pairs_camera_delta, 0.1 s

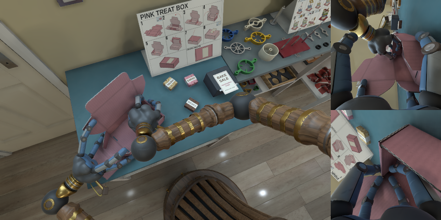R -97 -28 764, -10 -53 84, -94 33 9, 33, tips 0 -27 179, 25 1 178, 0 26 179, -26 0 179. L -204 123 660, 66 -71 25, 54 68 50, 195, tips 0 113 177, 110 0 179, 0 -110 179, -112 -3 177. Base. Camera 763, 2 -38 -93

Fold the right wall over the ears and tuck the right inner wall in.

R: position x=-1 y=-1 z=+0 rotation rx=+0.2 ry=+1.8 rz=+2.5 grip=-15 thumb thumb_x=+0 thumb_y=+12 thumb_z=-6 index index_x=+8 index_y=-12 index_z=+3 middle middle_x=+0 middle_y=+0 middle_z=+0 ring ring_x=+0 ring_y=+0 ring_z=+0 | L: position x=+0 y=+0 z=+1 rotation rx=-0.1 ry=+0.1 rz=-0.1 thumb thumb_x=+0 thumb_y=-3 thumb_z=+1 index index_x=-1 index_y=+0 index_z=+0 middle middle_x=+0 middle_y=+1 middle_z=+0 ring ring_x=+3 ring_y=+4 ring_z=+1 | base forward=+0 left=+0 turn_left=+0.0
